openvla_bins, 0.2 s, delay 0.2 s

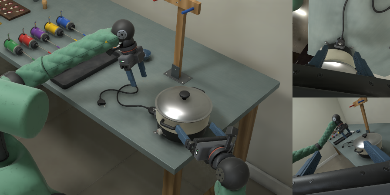R 150 93 1426, -39 -53 76, 90 -4 43, 110. L -31 -75 1895, 27 85 44, 52 -52 68, 66. Camera 1290, 3 -78 -62

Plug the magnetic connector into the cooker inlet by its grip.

done
